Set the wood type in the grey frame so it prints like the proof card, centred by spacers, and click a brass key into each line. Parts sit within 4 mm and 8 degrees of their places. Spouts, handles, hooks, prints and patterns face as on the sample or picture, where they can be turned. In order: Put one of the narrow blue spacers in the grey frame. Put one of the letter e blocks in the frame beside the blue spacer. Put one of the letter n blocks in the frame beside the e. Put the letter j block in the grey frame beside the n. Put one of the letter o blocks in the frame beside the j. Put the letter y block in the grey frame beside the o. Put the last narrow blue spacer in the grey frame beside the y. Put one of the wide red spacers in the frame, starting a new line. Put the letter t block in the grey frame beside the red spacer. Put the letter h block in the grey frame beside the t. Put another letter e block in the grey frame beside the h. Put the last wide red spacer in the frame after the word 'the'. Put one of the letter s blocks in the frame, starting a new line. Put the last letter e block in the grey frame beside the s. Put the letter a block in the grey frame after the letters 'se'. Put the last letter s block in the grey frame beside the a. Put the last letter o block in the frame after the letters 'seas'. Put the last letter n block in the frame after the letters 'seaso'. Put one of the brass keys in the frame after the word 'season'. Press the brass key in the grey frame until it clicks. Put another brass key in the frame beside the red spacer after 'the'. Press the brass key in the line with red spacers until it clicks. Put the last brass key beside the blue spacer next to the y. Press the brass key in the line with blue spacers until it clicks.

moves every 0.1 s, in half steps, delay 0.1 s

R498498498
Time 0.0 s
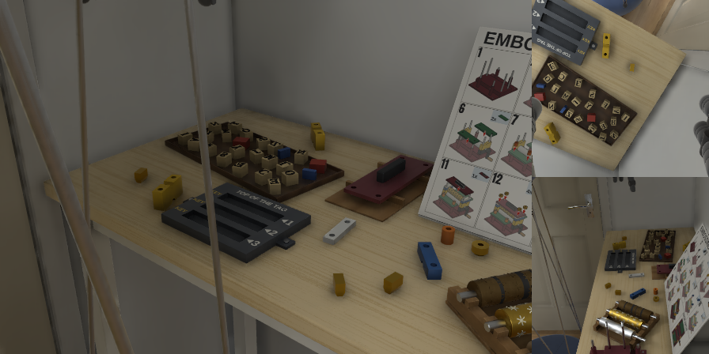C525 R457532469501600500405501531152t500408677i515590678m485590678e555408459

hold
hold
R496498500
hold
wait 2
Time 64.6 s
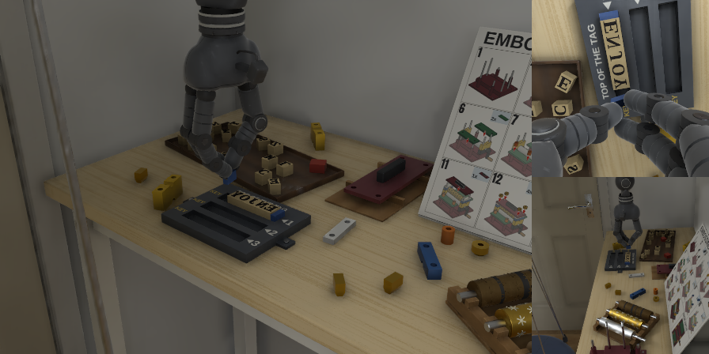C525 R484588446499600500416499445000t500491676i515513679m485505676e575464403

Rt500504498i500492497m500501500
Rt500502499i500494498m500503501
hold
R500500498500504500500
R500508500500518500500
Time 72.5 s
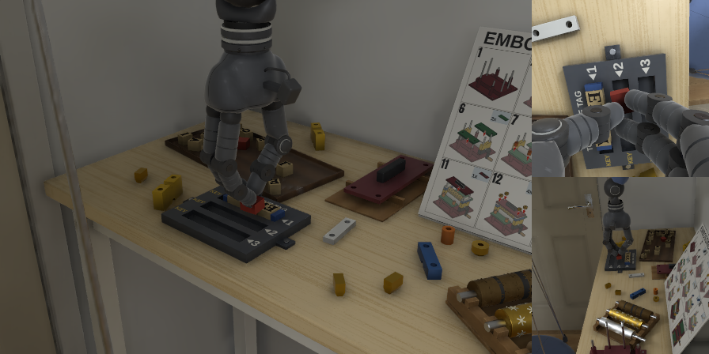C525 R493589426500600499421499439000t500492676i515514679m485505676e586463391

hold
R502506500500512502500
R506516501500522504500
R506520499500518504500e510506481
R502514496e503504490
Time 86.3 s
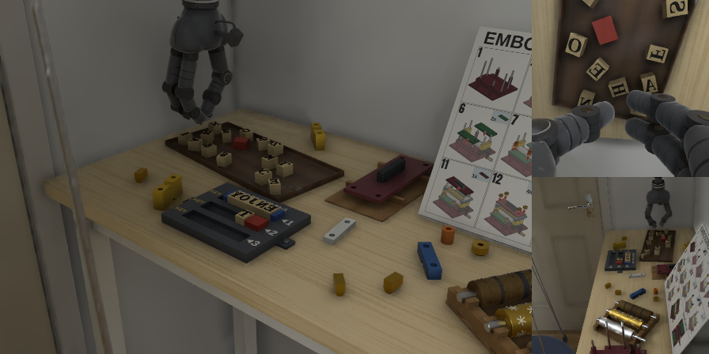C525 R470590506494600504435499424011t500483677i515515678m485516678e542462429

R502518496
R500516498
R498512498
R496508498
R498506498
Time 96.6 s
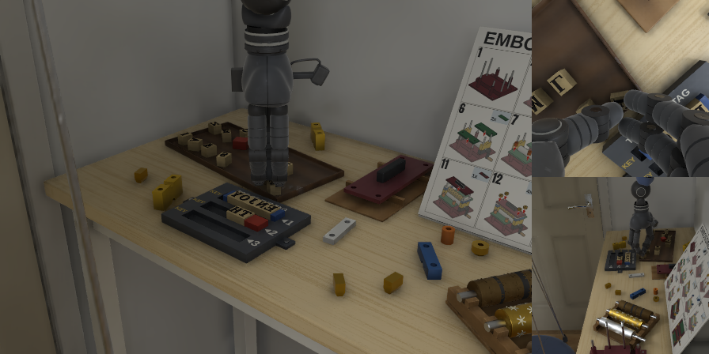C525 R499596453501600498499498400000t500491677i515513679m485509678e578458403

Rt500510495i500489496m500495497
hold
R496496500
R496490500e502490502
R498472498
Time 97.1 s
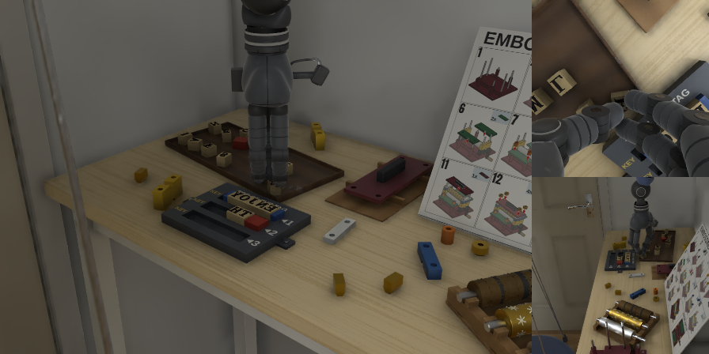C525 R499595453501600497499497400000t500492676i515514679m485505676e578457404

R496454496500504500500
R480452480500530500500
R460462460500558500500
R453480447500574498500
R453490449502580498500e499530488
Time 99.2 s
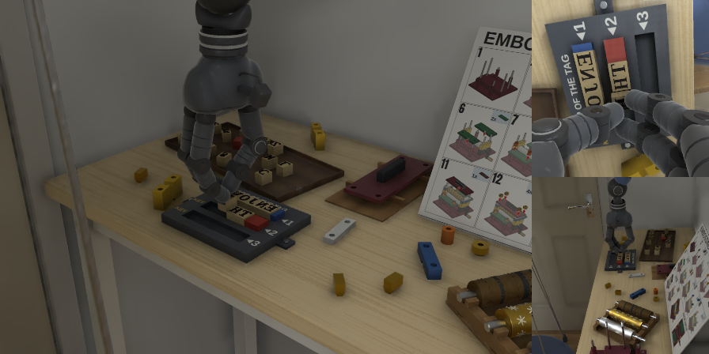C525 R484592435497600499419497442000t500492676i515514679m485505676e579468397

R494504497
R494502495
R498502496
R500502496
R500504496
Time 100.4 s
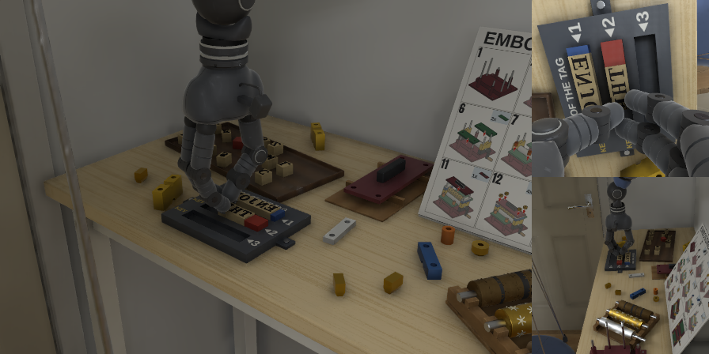C525 R484595434497600500419497442000t500492676i515514679m485506676e579470396

Rt500492501i500501499m500508502
Rt500493502
Rt500496501
R498494498t500498500i500502500m500503500
R498486498m500502500
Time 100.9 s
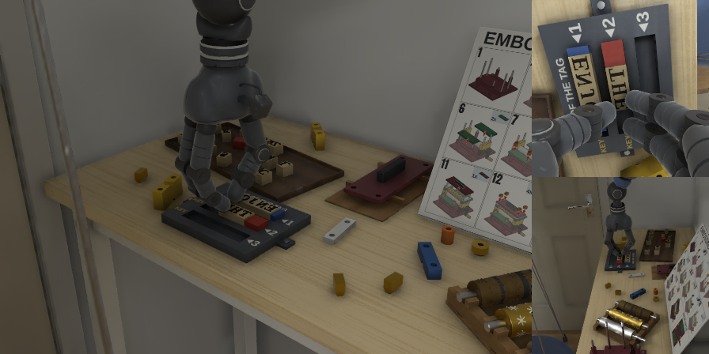C525 R484594434497600500419497442008t500484677i515515678m485514678e579469396

R497480508500498500500
R498476524502496500500
R497478552502492500500e492478521
R499486582502484500500e480476534
R499492606502478500500e472478541
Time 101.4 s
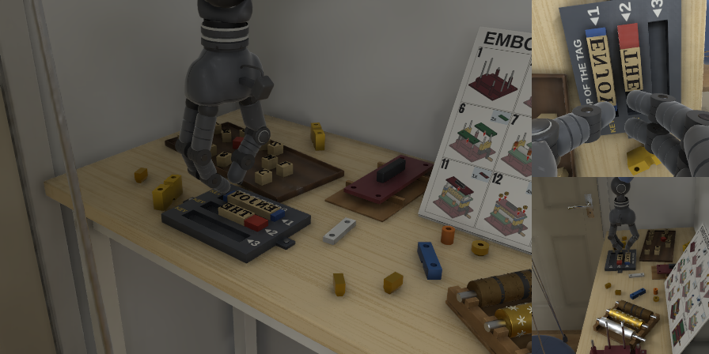C525 R484590442497600501421498438010t500483677i515516678m485516678e579466399

R500496617504472500500e467482543
R499496621506470501500e463482544
R499496623506468501500e459482546
R499496621506470501500e453484547
R502496619506472501500e451484547
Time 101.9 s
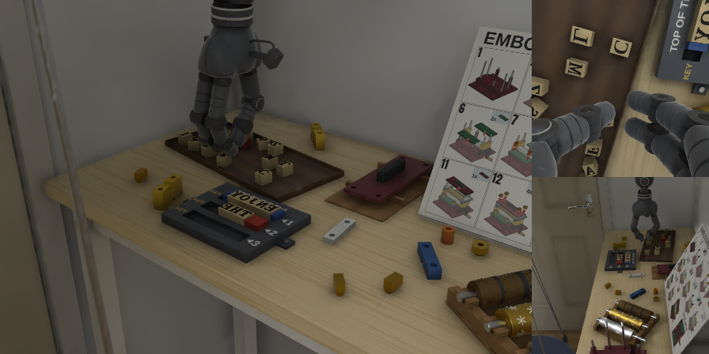C525 R485590477495600502443499418010t500483677i515516678m485516678e566460414

R499496604506478501500
R499498582504484500500
R498498558504490500500
R500496536
R498496516
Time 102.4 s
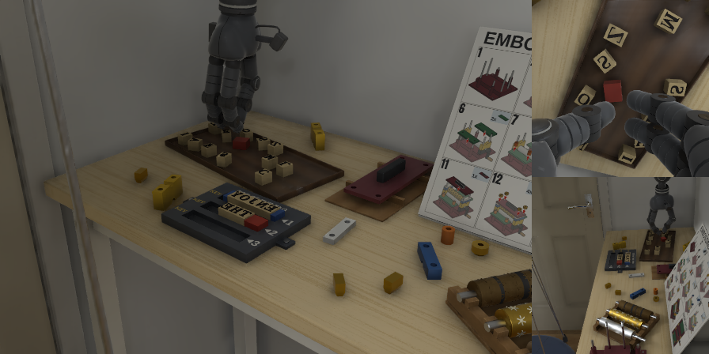C525 R485590497494600503454500411010t500483677i515516678m485516678e557458421

hold
R498498500
hold
hold
R500506498496490496500
R502516498491482491500
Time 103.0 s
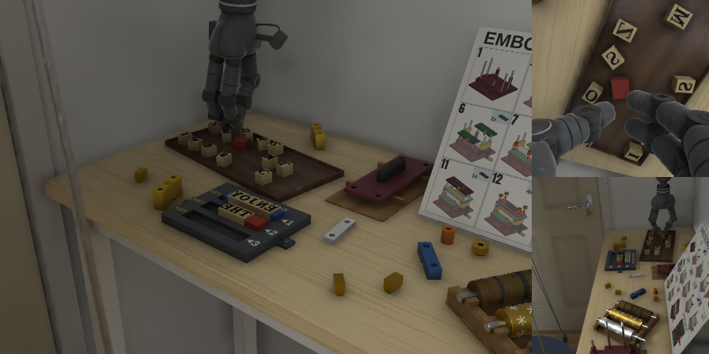C525 R485590498494600504454501411010t500483677i515516678m485516678e556458422

R498520498491482491500
R498518498495488493500
R498516498498494496500
R498512498
R498508498
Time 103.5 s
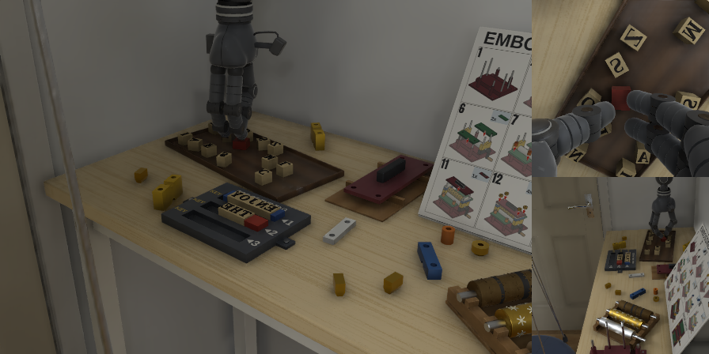C525 R486595498499600498465498406010t500483677i515516678m485516678e548458427

R498504500500500500500t500504500i500496500m500496500
R498502500t500505500i500495500m500495500
Rt500505500i500495500
R498498498t500506500i500494500m500495500
Rt500506499i500493499m500495500
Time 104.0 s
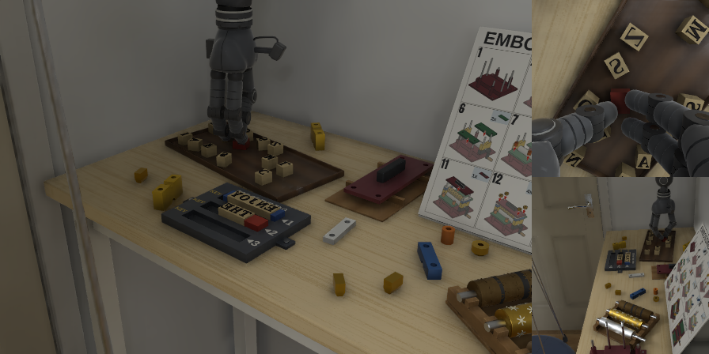C525 R486596498499600498465498406004t500486677i515514679m485512678e548459427

Rt500503499i500497499m500499500
Rt500505497i500495497m500497498
Rt500509495i500492496m500495497
Rt500511495i500490496m500494497
R498496498
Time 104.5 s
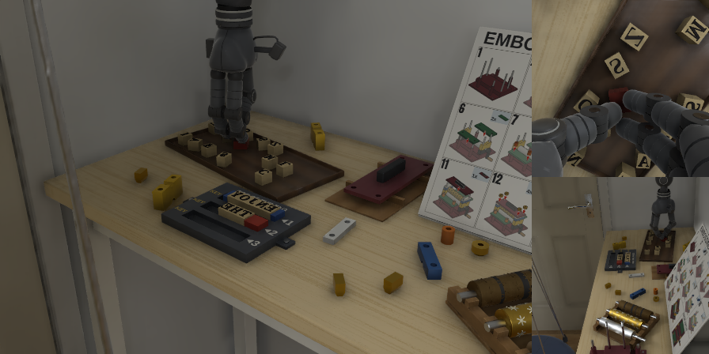C525 R486596498499600498465498406000t500490676i515512678m485505676e548459427

R498490498
R498472498
R497454494
R493450467500506500500
R491458433500512500500e542482480
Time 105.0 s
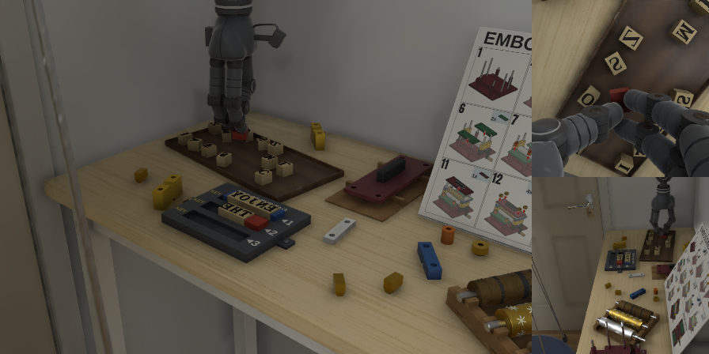C525 R486589495499600498463498407000t500491676i515513679m485504676e552455425

R489474396500522500500
R485488374500530498500
R482498361498534500500
R482498363498536500500
R482500365498534500500e545526450
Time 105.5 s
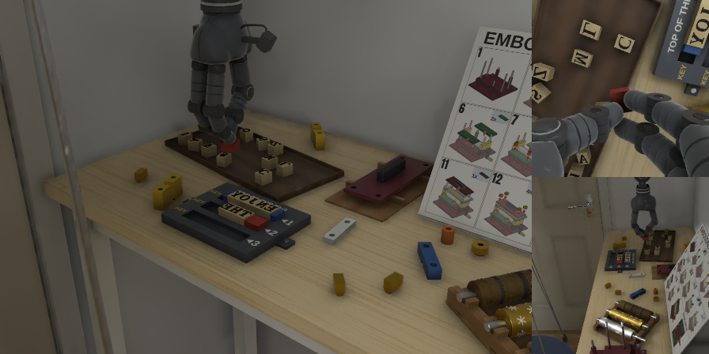C525 R483585467499600500443499418000t500491676i515513679m485504676e565457416

R483500374500530500500e537522458
R485506394500522500500
R488510420498516500500
R493512451
R495512475498504500500
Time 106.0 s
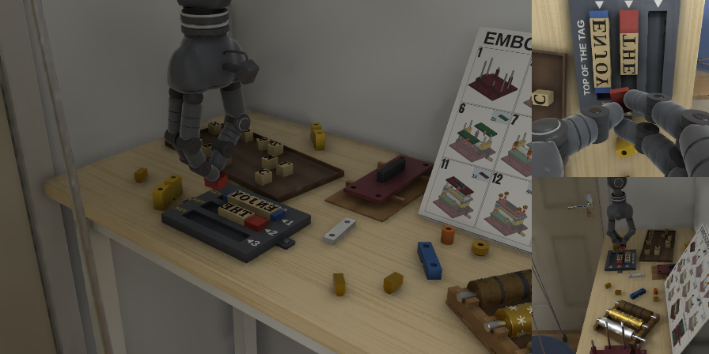C525 R479587439500600500427500432000t500491676i515513679m485504676e574464405

R497506490
hold
R498498500
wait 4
R496498500
hold
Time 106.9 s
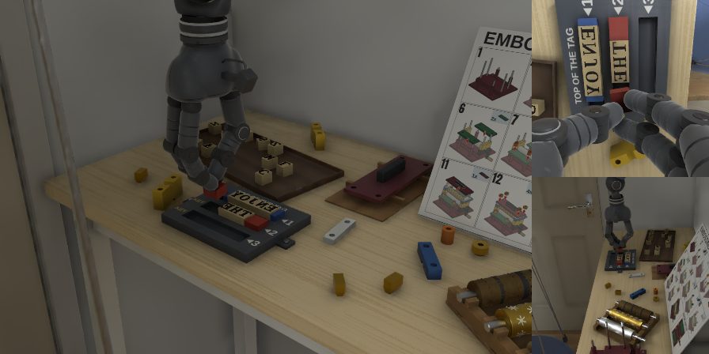C525 R479589438500600500426500433000t500491676i515513679m485504676e574465404

hold
hold
R502506500500514504500
R506514501497526506500
R506516499498520504500
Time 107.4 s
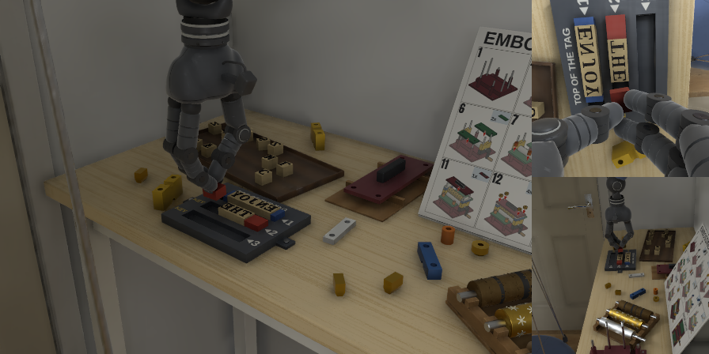C525 R480590439497600499420497440000t500491676i515513679m485504676e575467402

R502514498
R498510498
R496506498
R496504498
R494502495
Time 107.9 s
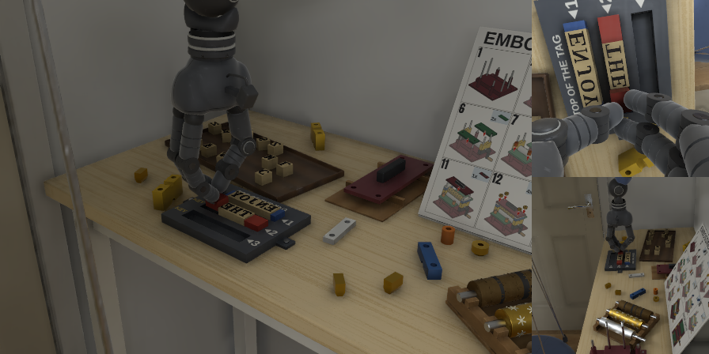C525 R480593439497600499419497442000t500491676i515513679m485504676e575469401

R496502496
R500504496
R502506498
R500504498
R500502498
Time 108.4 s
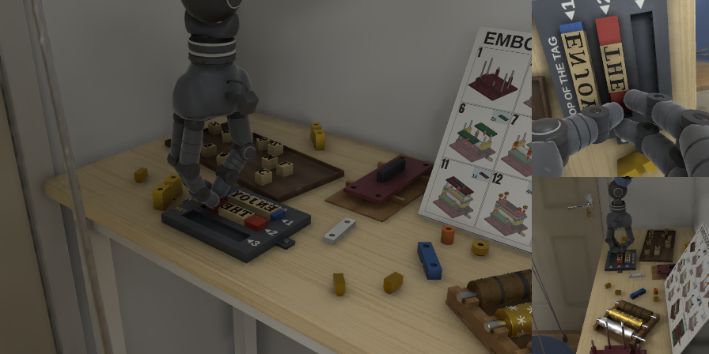C525 R480595438497600499419497442000t500492676i515513679m485504676e575470400

hold
hold
hold
Rt500507497i500490496m500498500
Rt500501499i500494497m500503501
Rt500495500i500500498m500508501
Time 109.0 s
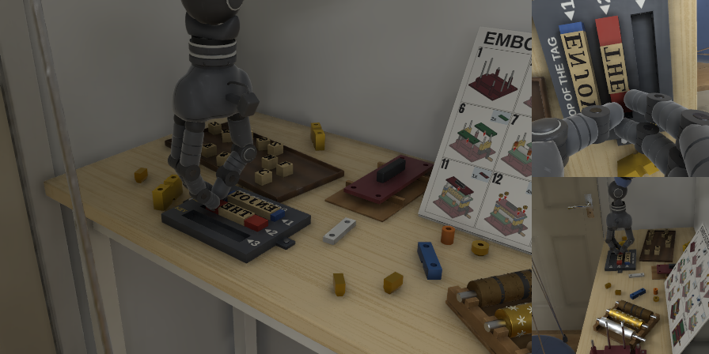C525 R480595438497600499419497442000t500491676i515513679m485505676e575470400

Rt500493501i500502499m500509502
R498496500t500493501
Rt500496501
R496492500t500497500i500502500m500503500
R498486500
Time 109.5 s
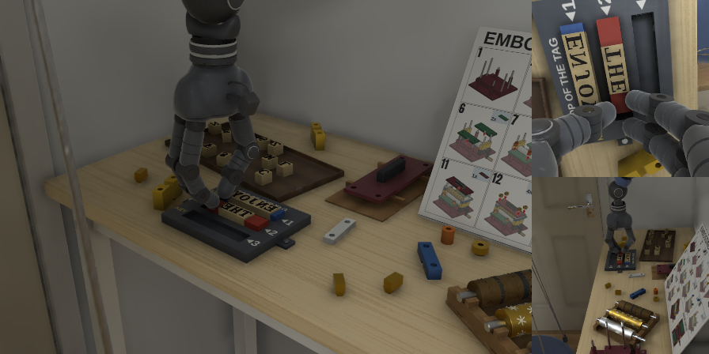C525 R481595438497600499419497442008t500484677i515515678m485514678e575470400

R498480504500510500500
R499476514500528500500e502488504
R499478526498550498500
R502484540498572498500
R503490549498588498500
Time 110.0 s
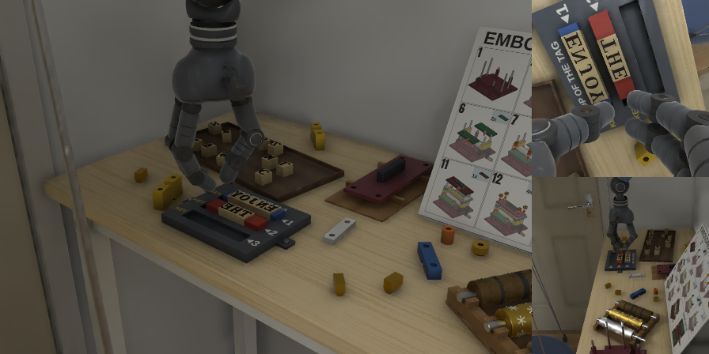C525 R481590442497600499406497466011t500482676i515516678m485516678e575468401

R503494551498598498500
R503496549498604498500e486520503
R501496546500606498500e485516505
R501496544500606498500
R501498544500606498500
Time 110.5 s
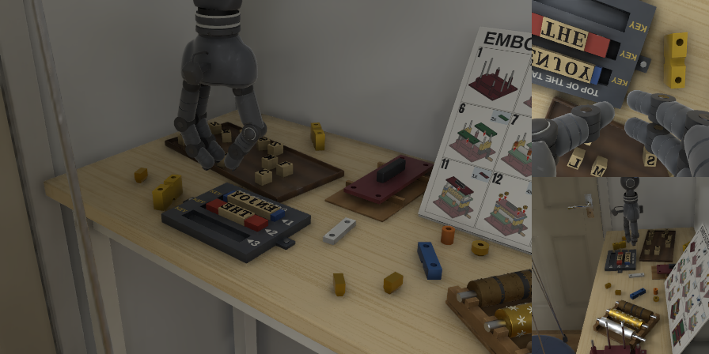C525 R482589455499600500416499554011t500482676i515516678m485516678e572472402

R501496544500606498500
R501496546502606500500e481520504
R501498546502602500500e484494518
R503496549502598500500e485484525
R503496547502588500500e483486524
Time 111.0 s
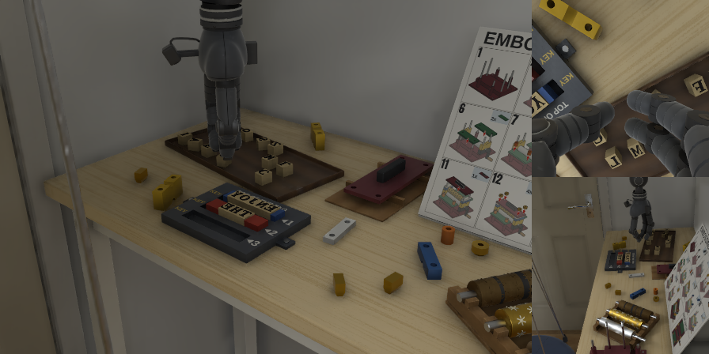C525 R484589469500600501505499600011t500482676i515516678m485516678e566475406

R502498542502572500500e483482524
R502496536502552500500e486484521
R501494524502534500500e491494511
R499498510500518500500
hold
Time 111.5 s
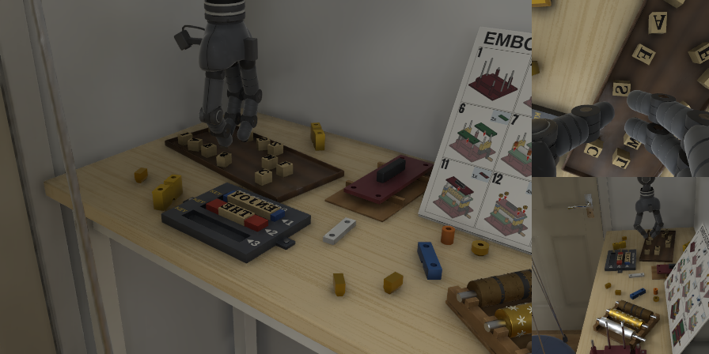C525 R484589477501600502546498589011t500482676i515516678m485516678e563473410

R498498500
hold
hold
R492506501502500498500
R490514501
R490518501500498498500
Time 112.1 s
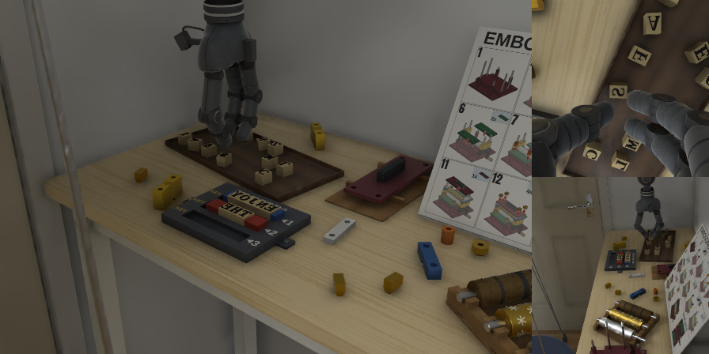C525 R484590478501600503547497588011t500482676i515516678m485516678e562473410

R492516501
R494516499
R498514500
R498508500
R498502500t500504500i500496500m500496500
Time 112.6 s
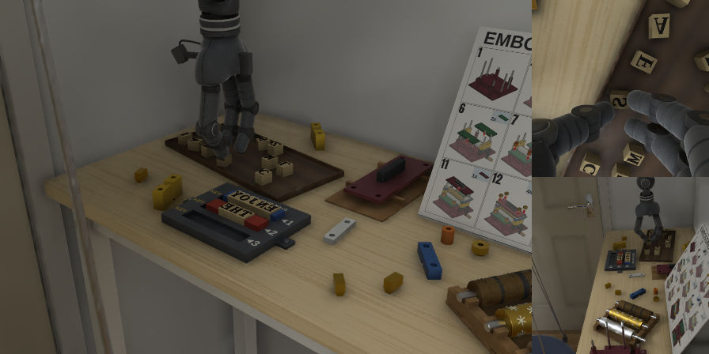C525 R483595478502600502547497588011t500482676i515516678m485516678e559476411

R498500498t500505500i500495500
Ri500495500m500495500
Rt500505500i500495500m500495500
Rt500505500i500499500m500495500
Rt500500499i500499500m500499500
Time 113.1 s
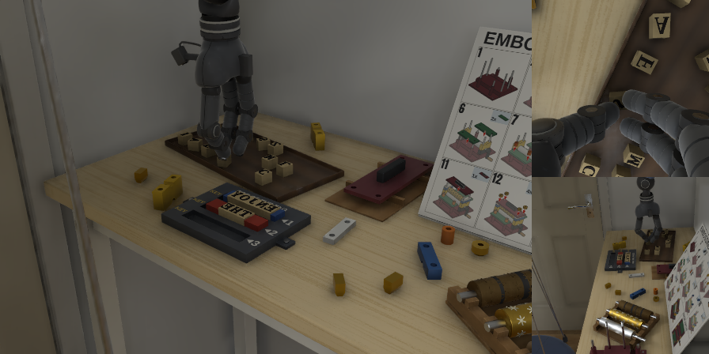C525 R483596478502600503547497588000t500489676i515511678m485510678e559476411

Rt500503498i500496498m500498499
Rt500506497i500493497m500496498
Rt500509496i500491496m500494497
R498494500
R498488500
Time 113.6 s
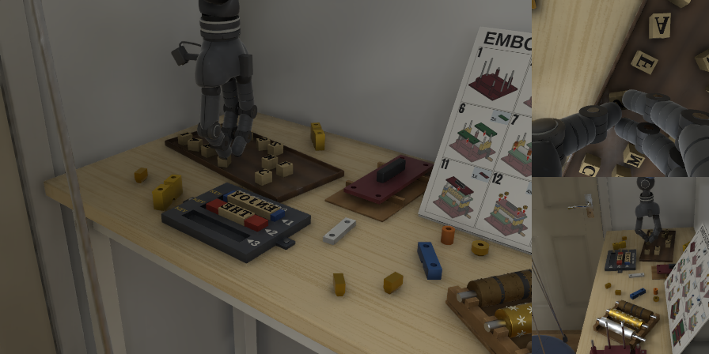C525 R483595478502600502547497588000t500490676i515512679m485504676e560476411

R498470500
R499456494500496498500
R501454474500474498500e524464501
R501464448498446498500e534438506
R505478430498420500500e538438500
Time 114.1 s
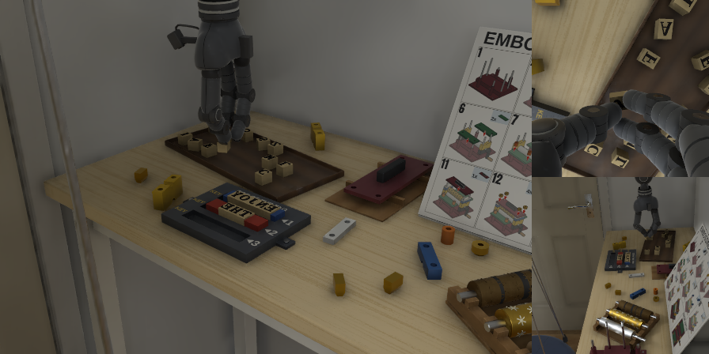C525 R483588475502600503535496594000t500490675i515512679m485504676e562472411

R504488422496404500500e537458488
R506496420496396498500e534472483
R504498428498394500500e528474485
R503500432496394500500e526476487
R503498434496394500500e523474488
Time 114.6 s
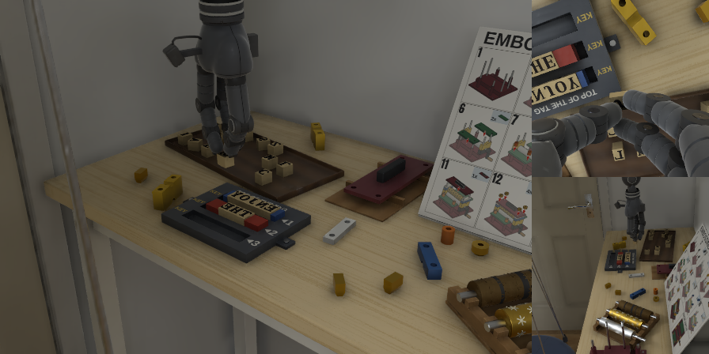C525 R485586456501600503448498586000t500490675i515512679m485504676e572460409

R503498434498394500500e521474490
R505496436498396500500e523474488
R503496434498396500500e519476490
R503498430498396500500e522484484
R504498428500400500500e525498474
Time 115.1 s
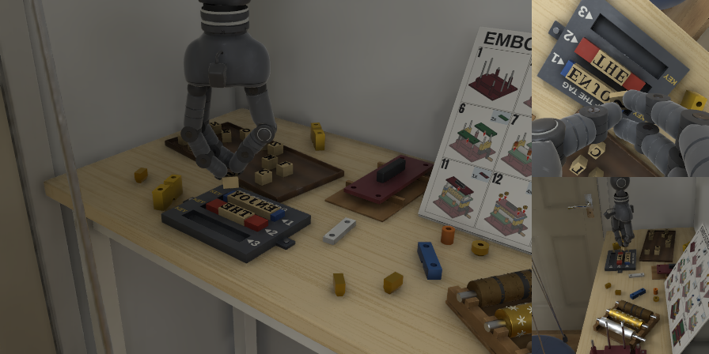C525 R486585438500600501400500506000t500490675i515512679m485504676e577453406

R504500428500406500500e525498474
R503502432500420500500
R504506440498436500500
R500508458498458500500
R498508478498478500500
